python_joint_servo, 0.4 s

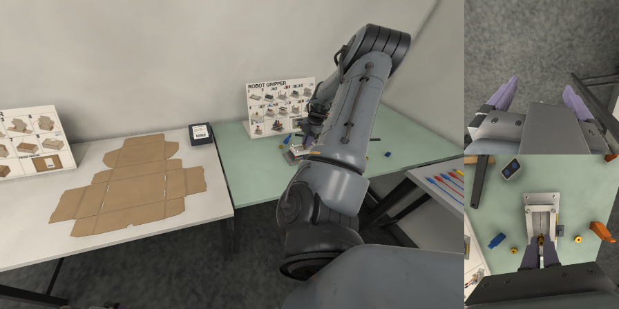R joints 27 135 -113 87 -14 42 35, -123 -770 893, 0 0 -100, -49 87 0, 13. L joints 27 -12 -37 83 18 -114 22, 487 -49 775, 0 0 -100, 0 -100 0, 94. Torso joints 309. Base. Head -84 44. Camera 169 -82 1447, 8 -72 -69, -99 -10 0
right.servo_j([0.468, 2.358, -1.969, 1.516, -0.237, 0.733, 0.618])
right.gripper.move(0.013)
left.servo_j([0.478, -0.218, -0.647, 1.456, 0.315, -1.982, 0.378])
left.gripper.move(0.094)
torso.move(0.309)
base.move(0.000, 0.000, 0.000)
head.move(-1.466, 0.766)

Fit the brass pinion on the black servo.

right.servo_j([0.477, 2.348, -1.976, 1.512, -0.236, 0.725, 0.619])
right.gripper.move(0.000)
